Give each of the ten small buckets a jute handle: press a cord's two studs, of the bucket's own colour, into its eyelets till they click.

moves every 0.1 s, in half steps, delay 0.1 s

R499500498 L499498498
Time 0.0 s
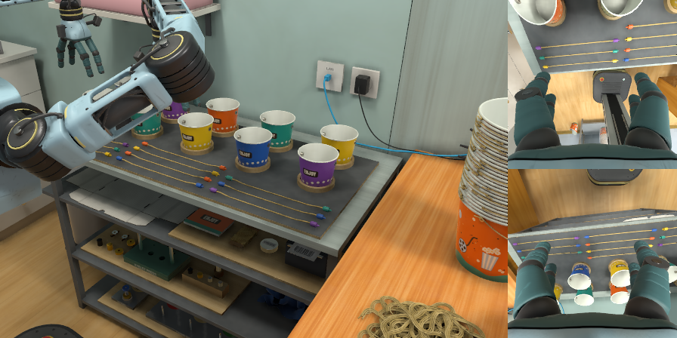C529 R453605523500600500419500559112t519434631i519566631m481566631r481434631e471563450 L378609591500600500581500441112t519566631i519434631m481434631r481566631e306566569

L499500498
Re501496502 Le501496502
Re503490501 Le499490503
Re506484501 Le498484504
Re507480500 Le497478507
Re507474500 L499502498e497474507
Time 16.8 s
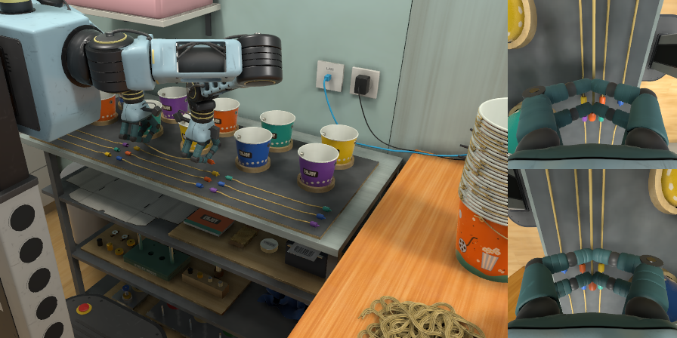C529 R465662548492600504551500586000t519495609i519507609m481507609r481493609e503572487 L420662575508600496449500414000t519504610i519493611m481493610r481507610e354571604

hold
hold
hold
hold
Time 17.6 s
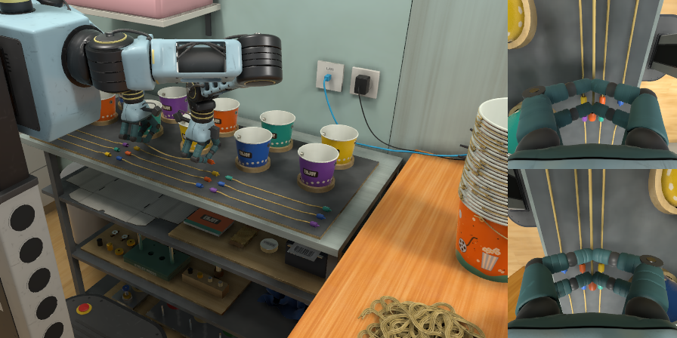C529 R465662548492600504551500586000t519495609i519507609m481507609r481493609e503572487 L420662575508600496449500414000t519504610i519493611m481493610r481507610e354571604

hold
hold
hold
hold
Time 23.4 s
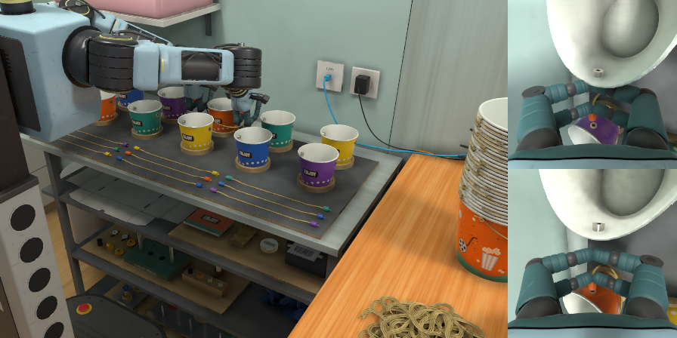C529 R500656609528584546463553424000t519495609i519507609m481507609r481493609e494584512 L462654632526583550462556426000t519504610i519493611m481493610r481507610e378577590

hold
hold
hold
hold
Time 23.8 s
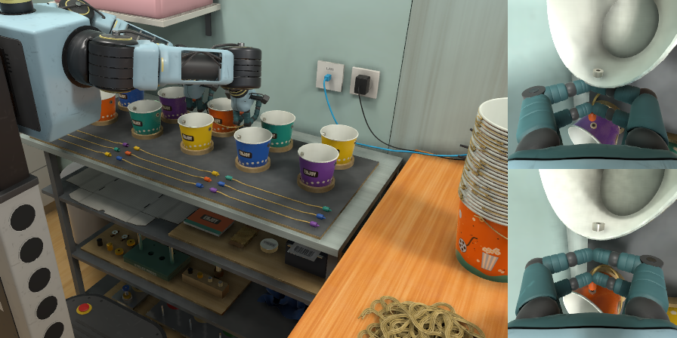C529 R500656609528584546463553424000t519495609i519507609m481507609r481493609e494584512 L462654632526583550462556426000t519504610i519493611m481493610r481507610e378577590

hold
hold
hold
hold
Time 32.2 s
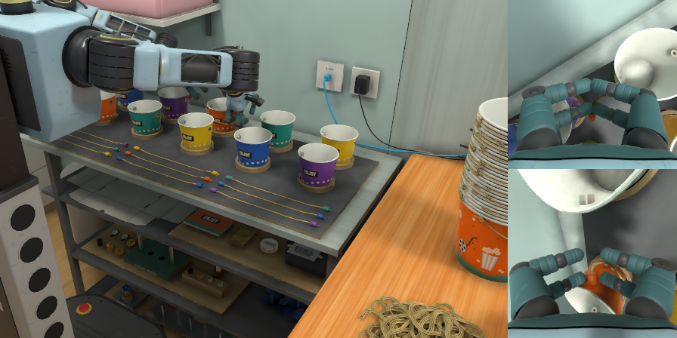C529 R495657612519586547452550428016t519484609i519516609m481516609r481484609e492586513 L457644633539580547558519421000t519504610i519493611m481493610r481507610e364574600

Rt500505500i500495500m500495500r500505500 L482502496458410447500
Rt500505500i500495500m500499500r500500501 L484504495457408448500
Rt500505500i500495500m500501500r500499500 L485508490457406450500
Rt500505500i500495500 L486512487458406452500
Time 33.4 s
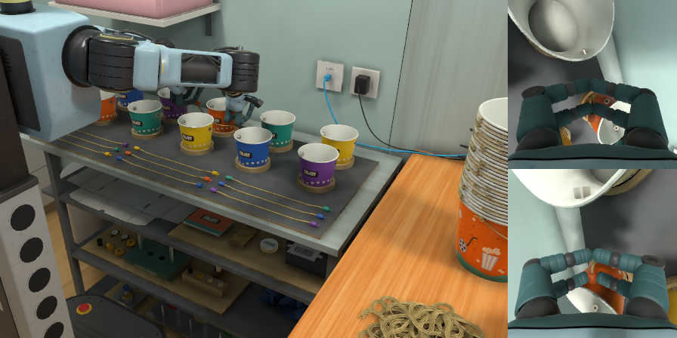C529 R494657612518586548450550429000t519493608i519508608m481512609r481488609e492586513 L451650629530583547565446553000t519504610i519493611m481493610r481507610e360588600

Ri500497499m500495497r500505497 L508530516482474483500
L511524521486484487500
Ri500499499m500497498r500503498 L515516524
L517508527497496495500
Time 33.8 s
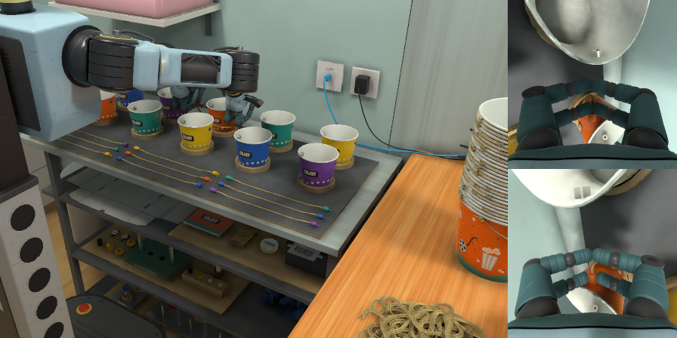C529 R494657612518586548450550429000t519493608i519507608m481512609r481488609e492586513 L453655632531585543552447567000t519504610i519493611m481493610r481507610e362591598

L518504525
Ri500499500 L513502520
L508500511
hold
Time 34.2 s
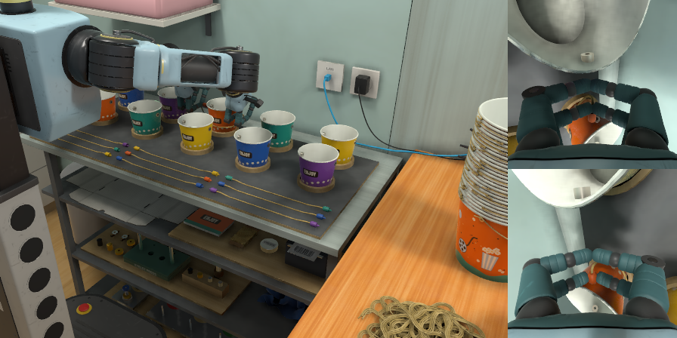C529 R494657612518586548450550429000t519493608i519507608m481512609r481488609e492586513 L456656636532585542550447568000t519504610i519493611m481493610r481507610e365591596

L498498501500500500500
hold
hold
L499498498
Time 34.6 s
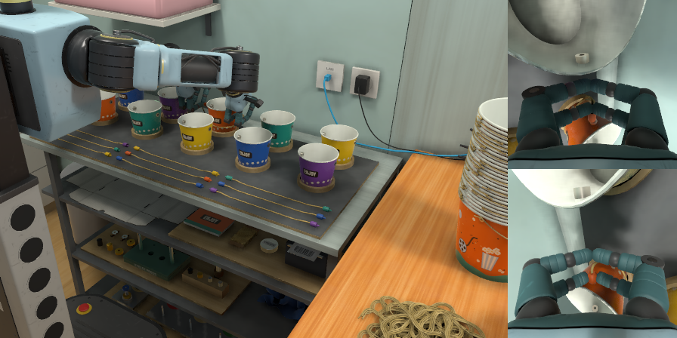C529 R494657612518586548450550429000t519493608i519507608m481512609r481488609e492586513 L456656636532585542550447568000t519504610i519493611m481493610r481507610e366591596

hold
hold
hold
hold
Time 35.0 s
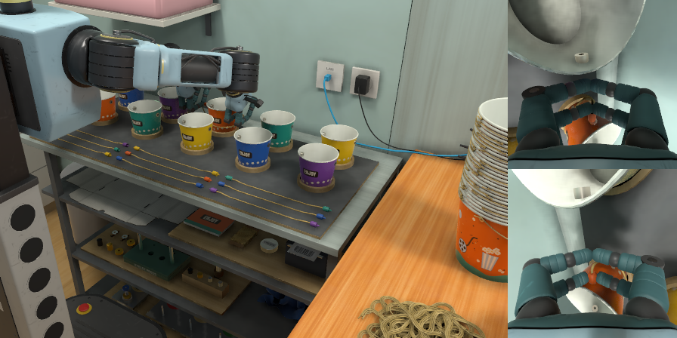C529 R494657612518586548450550429000t519493608i519507608m481512609r481488609e492586513 L456656636532585542550447568000t519504610i519493611m481493610r481507610e366591596

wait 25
L497498499
L499496503506496506500
L500496504508492511500
L499496503509492513500
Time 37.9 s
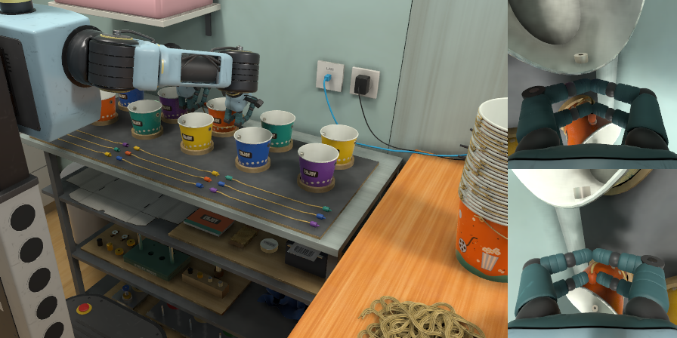C529 R494657612518586548450550429000t519493608i519507608m481512609r481488609e492586513 L456656637530585544550447568000t519504610i519493611m481493610r481507610e367591595

L500496500
hold
L501498497
L503498496
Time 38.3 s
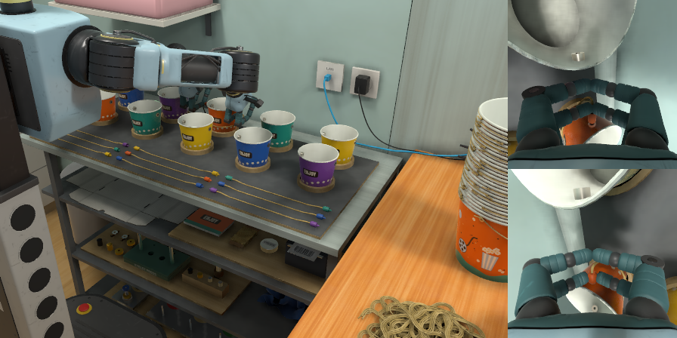C529 R494657612518586548450550429000t519493608i519507608m481512609r481488609e492586513 L457656637525585547551447568000t519504610i519493611m481493610r481507610e370591593

L504500495
L503498494
L503498494
hold
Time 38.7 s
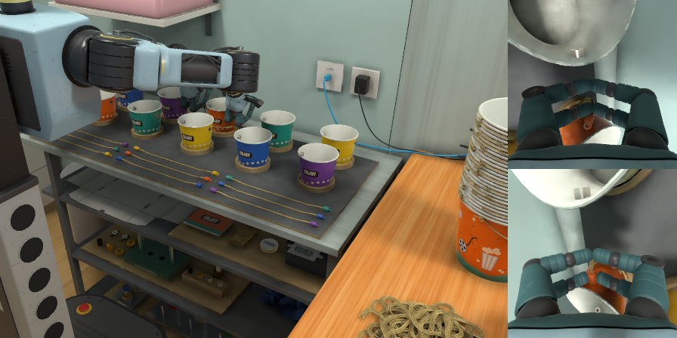C529 R494657612518586548450550429000t519493608i519507608m481512609r481488609e492586513 L458656636525585547551447568000t519504610i519493611m481493610r481507610e371591593

hold
hold
hold
hold
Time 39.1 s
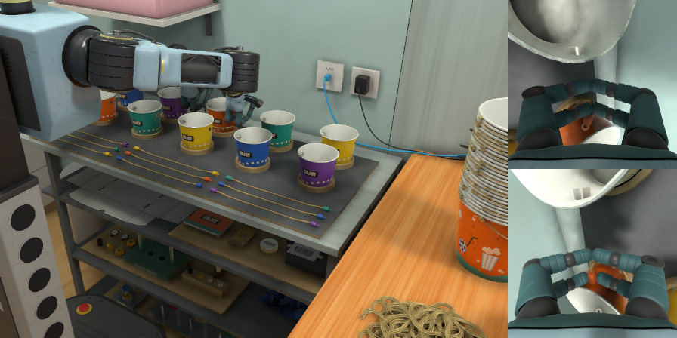C529 R494657612518586548450550429000t519493608i519507608m481512609r481488609e492586513 L458656636525585547551447568000t519504610i519493611m481493610r481507610e371591592

hold
hold
hold
hold
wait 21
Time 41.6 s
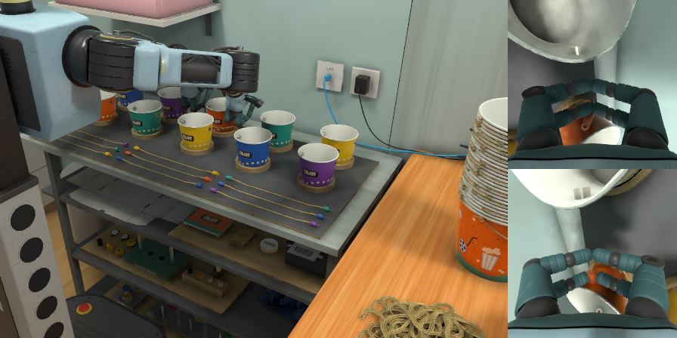C529 R494657612518586548450550429000t519493608i519507608m481512609r481488609e492586513 L458656636525585547551447568000t519504610i519493611m481493610r481507610e371591592

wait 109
Lr500495496
hold
hold
hold
hold
hold
hold
hold
hold
hold
hold
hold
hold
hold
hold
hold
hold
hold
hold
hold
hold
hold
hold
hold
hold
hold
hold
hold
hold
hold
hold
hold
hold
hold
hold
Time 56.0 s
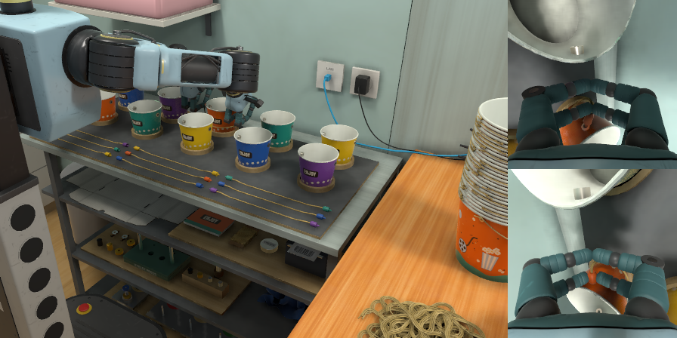C529 R494657612518586548450550429000t519493608i519507608m481512609r481488609e492586513 L458656636525585547551447568000t519504610i519493611m481493610r481506610e371591592

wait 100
L496498497
L495498496500498500500
L493498495500496500500
L492498493
L492498493500496500500
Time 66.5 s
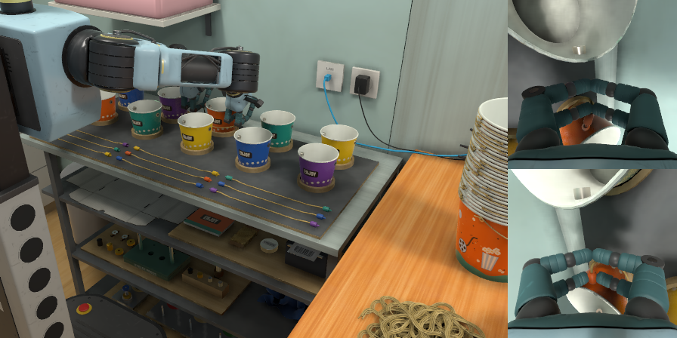C529 R494657612518586548450550429000t519493608i519507608m481512609r481488609e492586513 L457656636525585547550447569000t519504610i519493611m481493610r481506609e371591593

L492500493500496500500
L493500495500494500500
L493500495
hold
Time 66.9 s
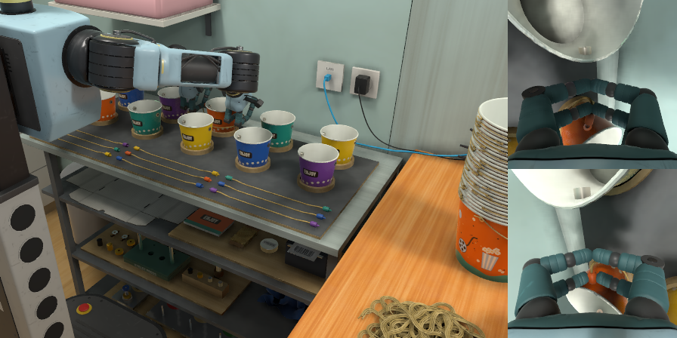C529 R494657612518586548450550429000t519493608i519507608m481512609r481488609e492586513 L457656635523585548548447570000t519504610i519493611m481493610r481506609e371591593

hold
hold
hold
hold
hold
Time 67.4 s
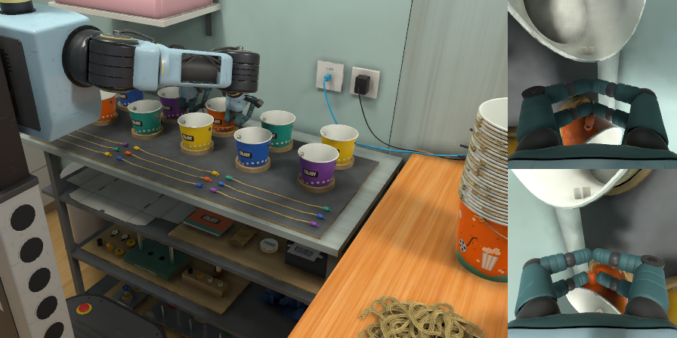C529 R494657612518586548450550429000t519493608i519507608m481512609r481488609e492586513 L456656635523585548548447570000t519504610i519493611m481493610r481506609e371591593

hold
hold
hold
L496496497
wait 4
L497498499
hold
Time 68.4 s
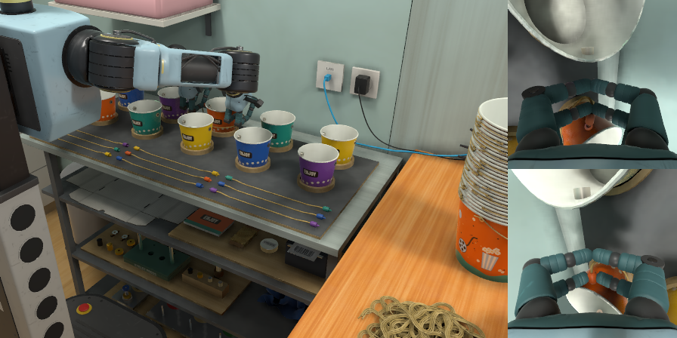C529 R494657612518586548450550429000t519493608i519507608m481512609r481488609e492586513 L456656635523585548548447570000t519504610i519493611m481493610r481506609e370591593

hold
hold
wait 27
L496498497
L495498496
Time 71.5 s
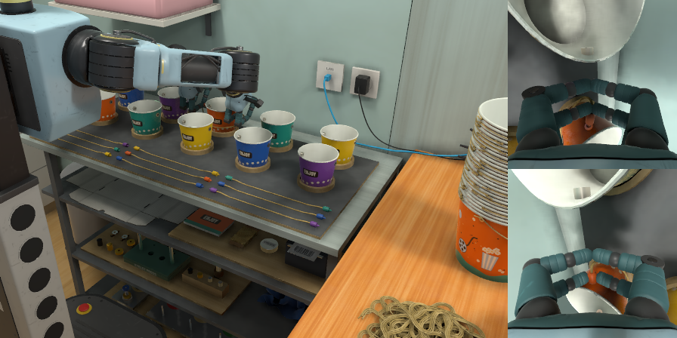C529 R494657612518586548450550429000t519493608i519507608m481512609r481488609e492586513 L456656635523585548548447570000t519504610i519493611m481493610r481506609e370591593

L494496494
L494496492
L494494492
L494496492
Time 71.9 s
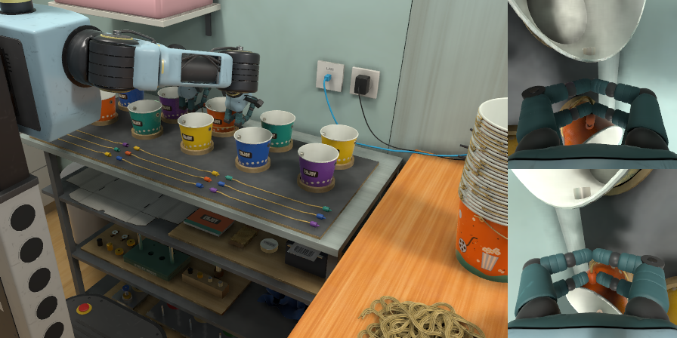C529 R494657612518586548450550429000t519493608i519507608m481512609r481488609e492586513 L456655634523585548548447570000t519504610i519493611m481493610r481506609e369591594

L494496492
hold
hold
L496498497
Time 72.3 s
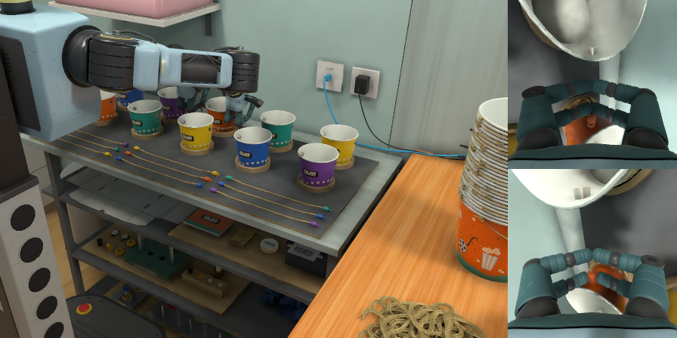C529 R494657612518586548450550429000t519493608i519507608m481512609r481488609e492586513 L455655633523585548548447570000t519504610i519493611m481493610r481506609e369590594

hold
hold
hold
hold
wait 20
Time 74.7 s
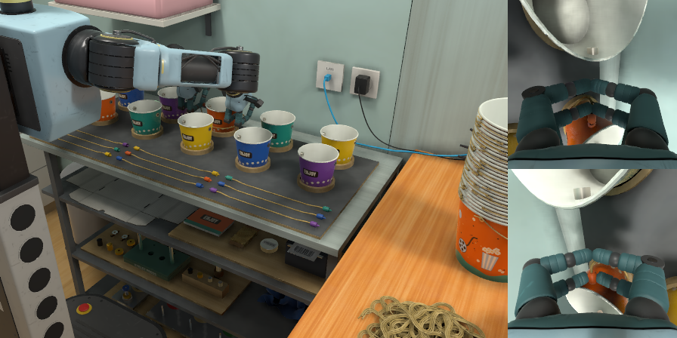C529 R494657612518586548450550429000t519493608i519507608m481512609r481488609e492586513 L455655633523585548548447570000t519504610i519493611m481493610r481506609e369590594

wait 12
L498498501
L500500504
L503500505
L503502505
L503502505503498501500
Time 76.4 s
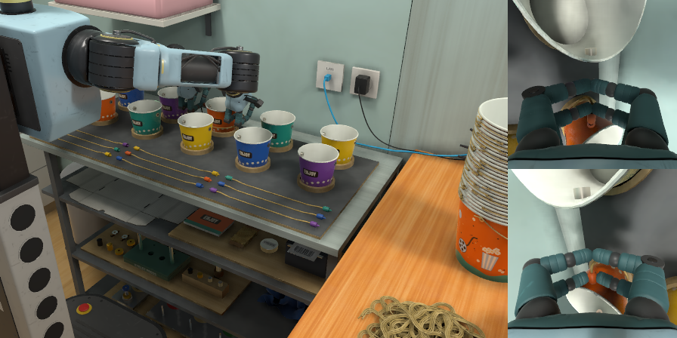C529 R494657612518586548450550429000t519493608i519507608m481512609r481488609e492586513 L455655634523585548548447570000t519504610i519493611m481493610r481506609e369590594

hold
L500500504
hold
L498498501
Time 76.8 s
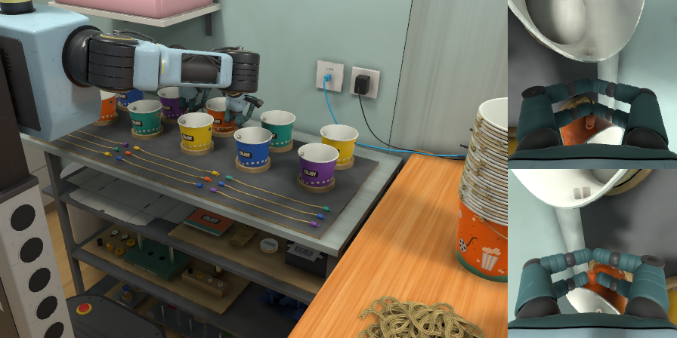C529 R494657612518586548450550429000t519493608i519507608m481512609r481488609e492586513 L456656635522584549548447570000t519504610i519493611m481493610r481506609e371591593

hold
hold
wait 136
L496498497500496500500
L495496496501492502500
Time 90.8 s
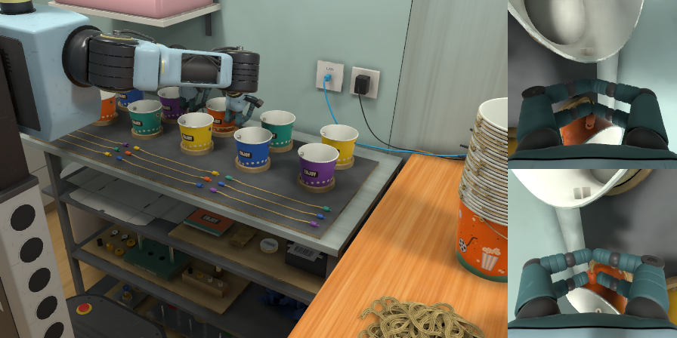C529 R494657612518586548450550429000t519493608i519507608m481512609r481488609e492586513 L456656635522584549548447570000t519504610i519493611m481493610r481506609e371591593

L494496494502488504500
L494494492503484505500
L493494490504482507500
L493494490504482507500
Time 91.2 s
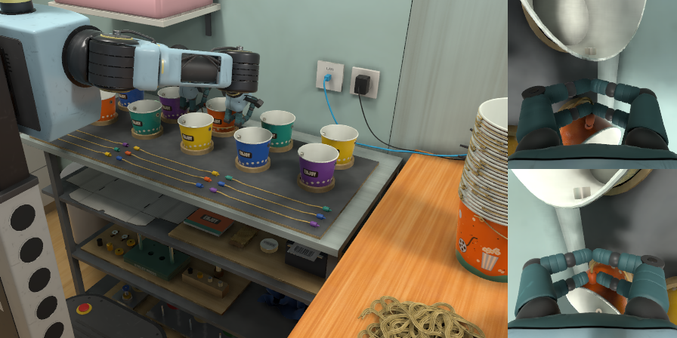C529 R494657612518586548450550429000t519493608i519507608m481512609r481488609e492586513 L455655634516584551543447573000t519504610i519493611m481493610r481506609e373590591

L494496492504484507500
L493496495503488505500
L495496496502492504500
hold
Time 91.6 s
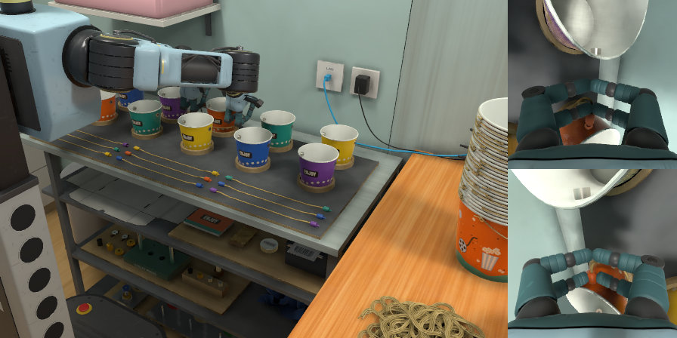C529 R494657612518586548450550429000t519493608i519507608m481512609r481488609e492586513 L455655634509584554540447575000t519504610i519493611m481493610r481506609e376590589

L496498497500498500500
hold
hold
hold
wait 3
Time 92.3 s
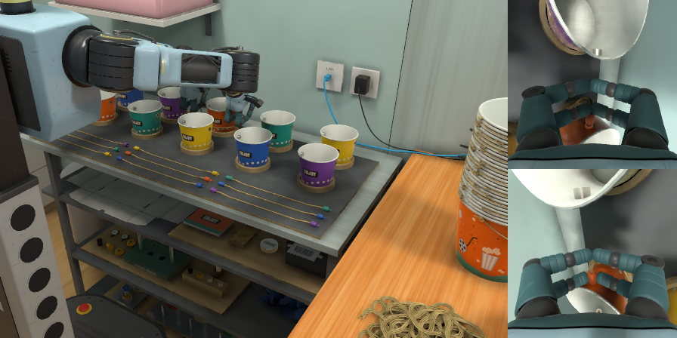C529 R494657612518586548450550429000t519493608i519507608m481512609r481488609e492586513 L455655633509584554539447576000t519504610i519493611m481493610r481506609e376590589

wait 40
L496498497499502498500
L496498497498506496500
L496498497497510495500
L496498497497514495500
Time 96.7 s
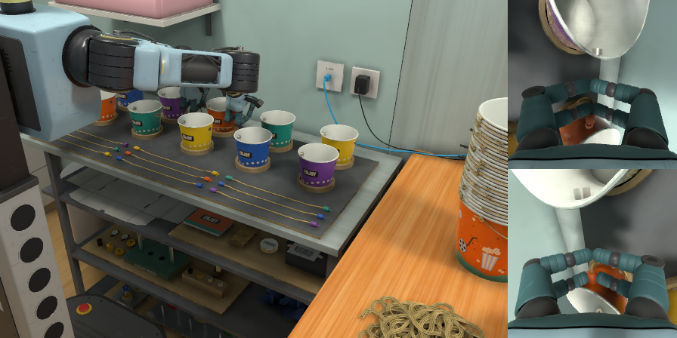C529 R494657612518586548450550429000t519493608i519507608m481512609r481488609e492586513 L455655633511584553540447575000t519504610i519493611m481493610r481506609e376590589

L495500496497514495500
L495500496497510495500
L496500497498506496500
L496498497
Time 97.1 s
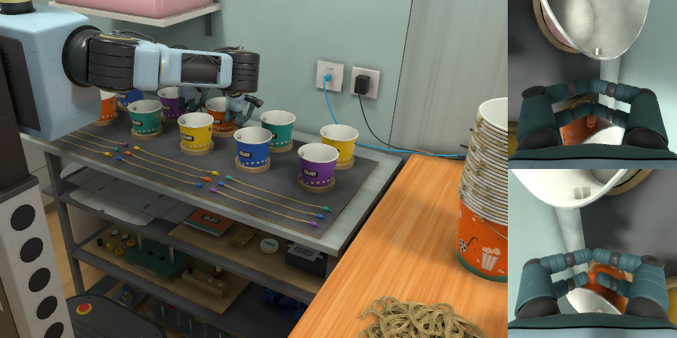C529 R494657612518586548450550429000t519493608i519507608m481512609r481488609e492586513 L454655633517584551543447573000t519504610i519493611m481493610r481506609e372590592

hold
hold
hold
hold
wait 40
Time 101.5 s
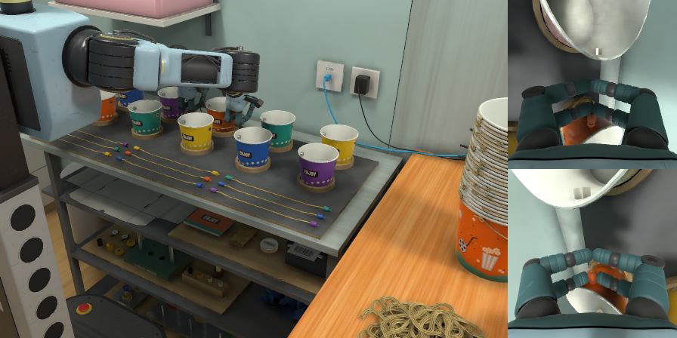C529 R494657612518586548450550429000t519493608i519507608m481512609r481488609e492586513 L454655633517585551544447573000t519504610i519493611m481493610r481506609e371590593

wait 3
L501498497
R496498500 L502498495502498499500t500494495i500511492m500509493r500492494
L503498494t500491492i500515488m500513489r500487490
R492498502 L504498491t500490491i500517486m500515487r500486488
R490498503 L507498492500498500500
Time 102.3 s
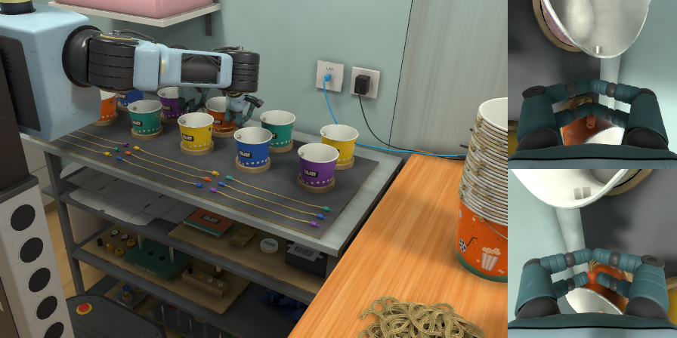C529 R494657612518586548450550429000t519493608i519507608m481512609r481488609e492586513 L455655632517584551543447573000t519503609i519493611m481494610r481506609e372590592

R488498502 L509498491i500516486
R484498504 L509498491t500490492
R482498505 L510498490
R481498508 L511498487
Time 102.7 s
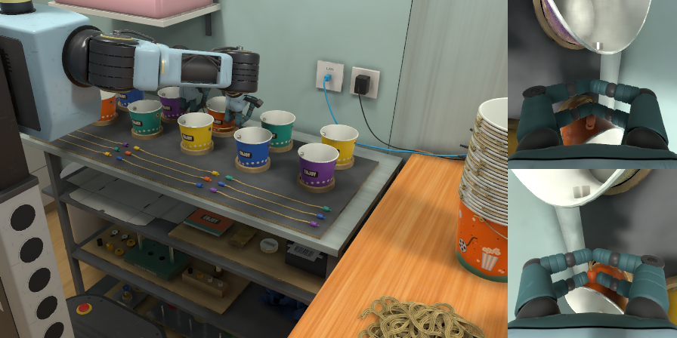C529 R494657612518586548450549429000t519493608i519507608m481512609r481488609e492586514 L456655632516584551542447574000t519503609i519493611m481494610r481505609e373590591

R481498508 L511496487
hold
L510496488
hold
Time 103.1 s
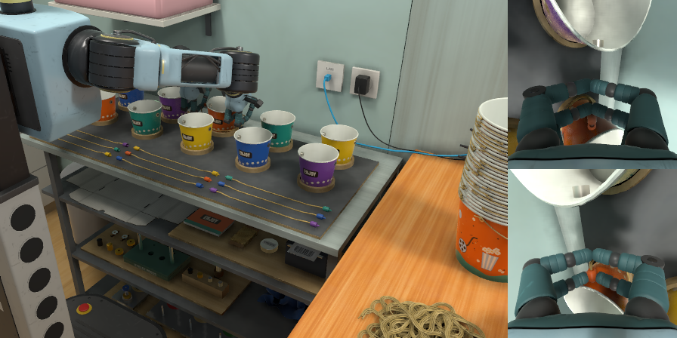C529 R494657613518586548450549429000t519493608i519507608m481512609r481488609e492586514 L456655632516584551542447574000t519503609i519493611m481495610r481505609e374590591

hold
hold
R480496506
hold
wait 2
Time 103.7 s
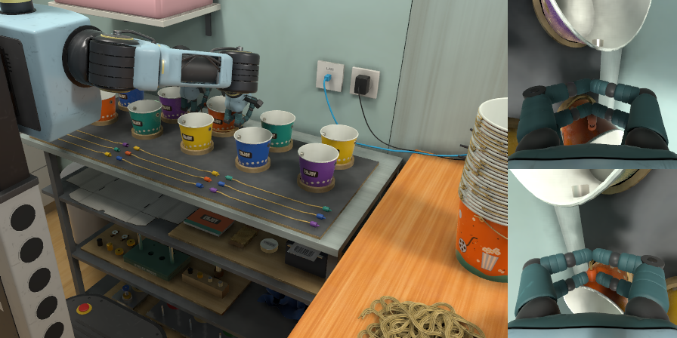C529 R493657613517586548450549429000t519493608i519507608m481512609r481488609e492586514 L456655632516584551542447574000t519503609i519493611m481495610r481505609e374590591

hold
hold
hold
hold
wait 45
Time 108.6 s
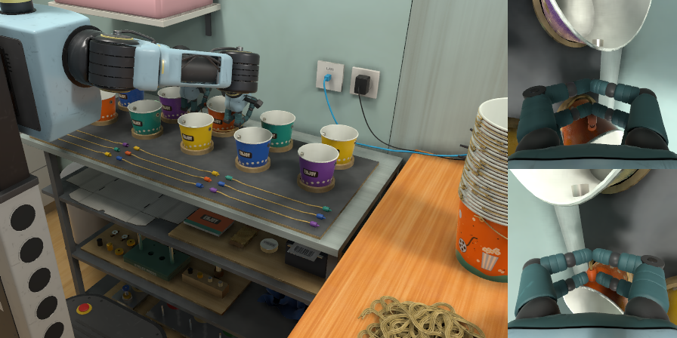C529 R493657613517586548450549429000t519493608i519507608m481512609r481488609e492586514 L456655632516584551542447574000t519503609i519493611m481495610r481505609e374590591

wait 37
R485496506 L506496490t500492493i500514488m500511490r500489491
R488496504 L503496494t500493495i500512490m500510492r500491493
R492496502 L502496495t500494496i500511492m500508493r500492494
R494498501 L501496497i500510493m500507494r500493495
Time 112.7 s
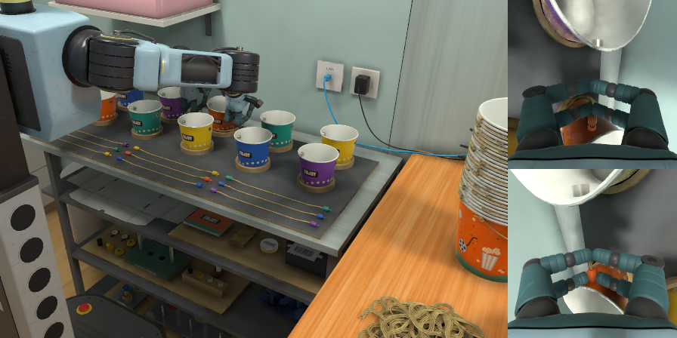C529 R494657613517586548450549429000t519493608i519507608m481512609r481488609e492586514 L456655632516584551542447574000t519503609i519493611m481494610r481505609e374590591

R497498499 L499498498t500495496i500509493m500507494r500494495
L497498499t500495496i500509493m500506495r500494496
R497498499 L496496497t500495497i500508494
L495494498m500506496r500495497
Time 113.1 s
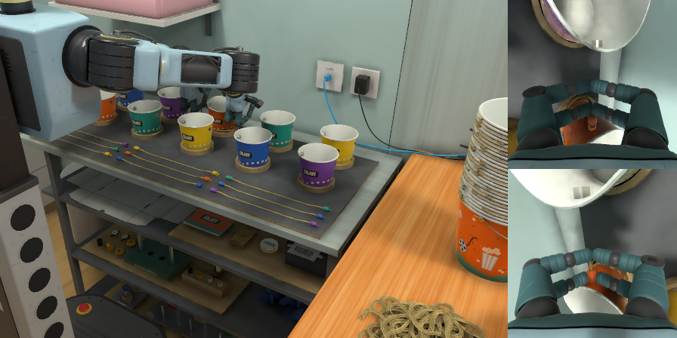C529 R494657612517586548450549429000t519493608i519507608m481512609r481488609e492586513 L456655632516584551542447574000t519504610i519493611m481494610r481506609e373590591

L494490497t500495497
L494490497m500505496
R495496498 L494490494
L495490496
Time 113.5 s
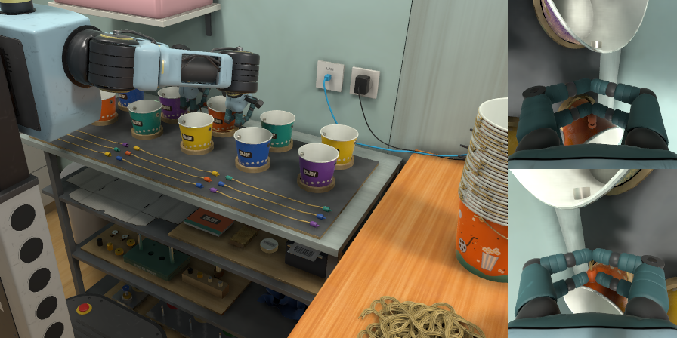C529 R494657612517586548450549429000t519493608i519507608m481512609r481488609e492586513 L456654632516584551543447573000t519504610i519493611m481494610r481506609e373590592

Li500507495
hold
hold
Lt500496497
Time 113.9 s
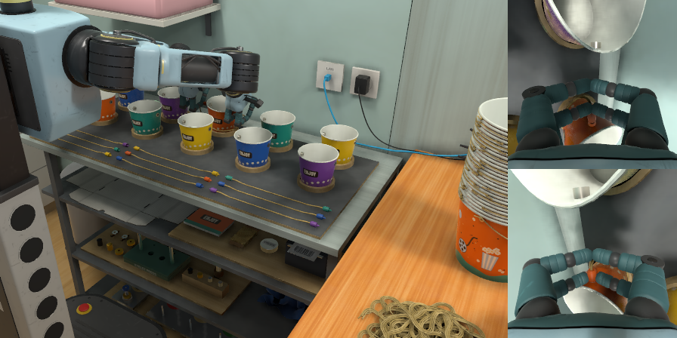C529 R494657612517586548450549429000t519493608i519507608m481512609r481488609e492586513 L456653631516584551542447573000t519504610i519493611m481494610r481506610e372590592

hold
hold
hold
hold
hold
hold
hold
hold
hold
R497498499
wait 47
Rt500499500i500500499
Rt500497500i500502500m500500499r500501499
Rt500493501i500506501m500502500r500498500
Rt500492501i500508501m500504500r500497500
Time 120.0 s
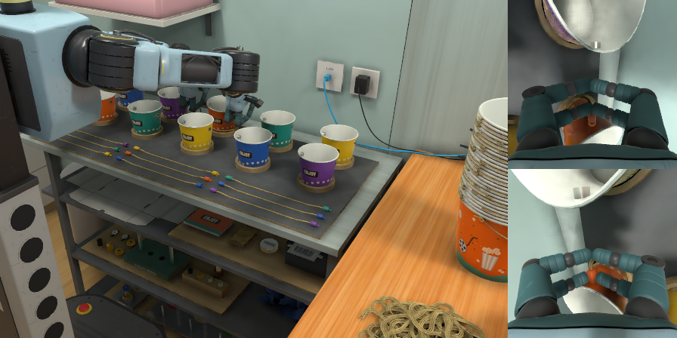C529 R494657612517586548450550429001t519491608i519508608m481512609r481487609e492586513 L456653631516584551542447573000t519504610i519493611m481494610r481506610e372589592

Rr500497500
Rr500497500
Rm500502500
R496498500
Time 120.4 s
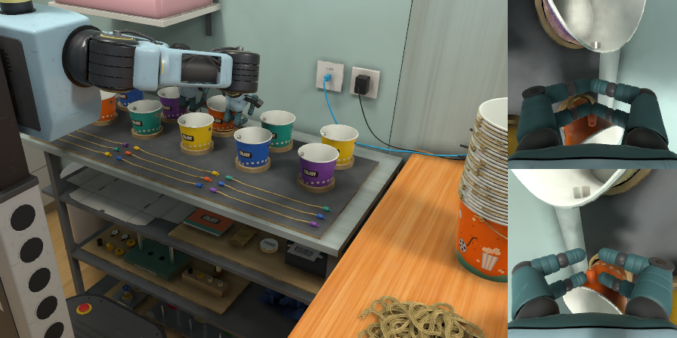C529 R494657612517586548450549429014t519484609i519515609m481515609r481484609e492586513 L456653631516584551542447573000t519504610i519493611m481494610r481506610e372589592

hold
Rm500501501
R496498500m500500501 L498500501
Rr500501500 L497502504500502500500
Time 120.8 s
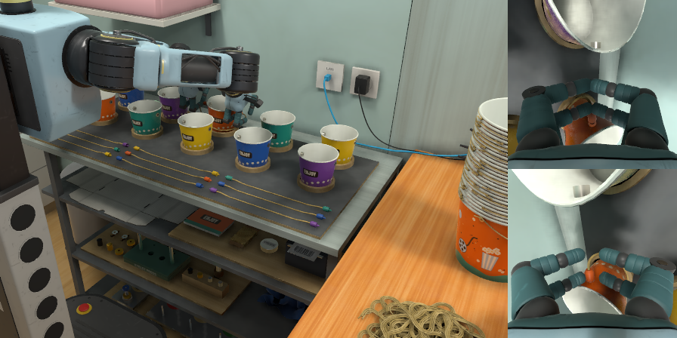C529 R494657613518586548450549429015t519484609i519516609m481517609r481483609e492586514 L456653631516584551542447573000t519504610i519493611m481494610r481506610e372589592

R496498500 L498502505500504500500
R494498501 L498504505500506500500
Rm500499500 L498504508500506500500
R494498501r500501500 L498506508500506500500
